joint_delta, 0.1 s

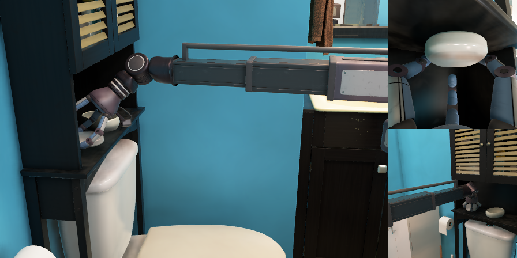R joints 35 179 179 38 -52 -112, 894 -453 59, 79 4 -62, 27 88 39, 70, tips 0 -52 147, 50 33 149, -14 8 147. Torso joints 626. Camera 978 741 456, -32 -89 -33, -94 34 -1

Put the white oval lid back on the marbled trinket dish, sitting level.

R500500500500500500485t500512499i489486500m500500500 T518
